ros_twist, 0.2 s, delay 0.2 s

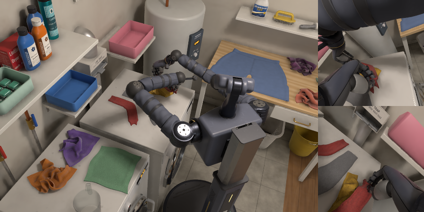R 712 73 968, 2 2 -100, 72 69 3, 0, tips 16 45 122, 21 58 125, 4 56 124, -13 52 122, -27 55 109. L 543 20 969, 4 -1 -100, -97 24 -4, 0, tips 16 -45 122, 21 -58 125, 4 -55 124, -13 -53 122, -28 -55 109. Base. Camera -680 726 2224, 63 -31 -71, -39 -92 6

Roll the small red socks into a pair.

right_twist: {linear: {x: -0.007, y: 0.032, z: 0.000}, angular: {x: 0.00, y: 0.00, z: 0.00}}
right_gripper: {position: 0.000}
right_thumb: {thumb_x: 0.000, thumb_y: 0.000, thumb_z: 0.000}
right_index: {index_x: 0.000, index_y: 0.000, index_z: 0.000}
right_middle: {middle_x: 0.000, middle_y: 0.000, middle_z: 0.000}
right_ring: {ring_x: 0.000, ring_y: 0.000, ring_z: 0.000}
right_little: {little_x: 0.000, little_y: 0.000, little_z: 0.000}
left_twist: {linear: {x: -0.010, y: 0.036, z: 0.001}, angular: {x: 0.00, y: 0.00, z: 0.00}}
left_gripper: {position: 0.000}
left_thumb: {thumb_x: 0.000, thumb_y: 0.000, thumb_z: 0.000}
left_index: {index_x: 0.000, index_y: 0.000, index_z: 0.000}
left_middle: {middle_x: 0.000, middle_y: 0.000, middle_z: 0.000}
left_ring: {ring_x: 0.000, ring_y: 0.000, ring_z: 0.000}
left_little: {little_x: 0.000, little_y: 0.000, little_z: 0.000}
cmd_vel: {linear: {x: 0.000, y: 0.000}, angular: {z: 0.00}}
